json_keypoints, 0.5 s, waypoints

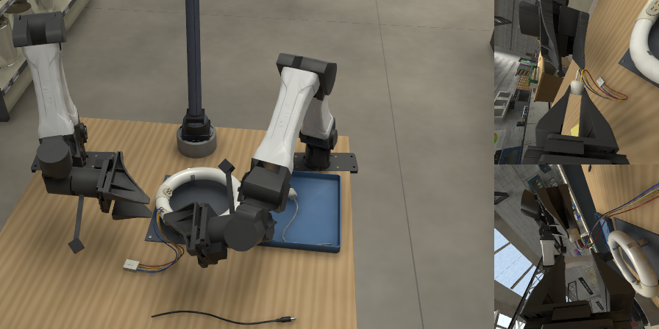R 366 -72 143, 7 100 -7, -25 -5 -97, 48. L 393 -18 138, -11 -94 -34, -20 35 -92, 21. Camera 1159 112 933, -76 1 -65, 1 100 1
{"right": {"points": [358.0, -191.7, 150.8, 374.3, -70.6, 175.8, 357.3, -73.8, 110.1]}, "left": {"points": [406.2, 94.0, 178.6, 388.8, -10.9, 119.5, 396.9, -25.4, 157.1]}}

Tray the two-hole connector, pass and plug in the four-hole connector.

{"right": {"points": [357.3, -190.5, 151.2, 373.1, -69.3, 176.3, 356.3, -72.7, 110.4]}, "left": {"points": [404.7, 91.5, 177.3, 387.4, -16.2, 124.9, 392.8, -26.6, 153.7]}}
